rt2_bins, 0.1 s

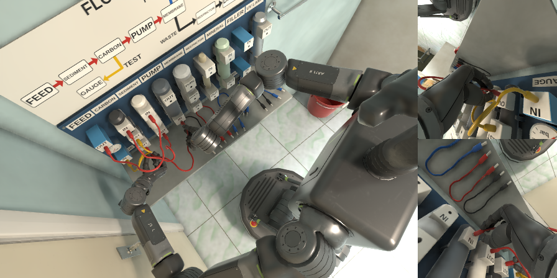R 527 93 142, 94 -4 -33, -34 -6 -94, 7, tips 15 30 124, 25 51 126, 6 53 126, -10 40 66, -21 39 60. L 573 264 143, 80 -59 -11, 43 43 80, 5, tips 14 -37 124, 24 -57 126, 6 -57 125, -10 -40 66, -21 -39 59. Base. Camera 151 279 972, 31 -23 -92, -79 -61 -11

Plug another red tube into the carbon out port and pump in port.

0 129 127 128 128 128 128 242 128 128 128 128 128 128 128 127 128 128 128 128 128 128 128 128 128 128 128 128 128 255 129 127 128 128 129 128 127 129 128 128 128 128 128 128 128 128 128 128
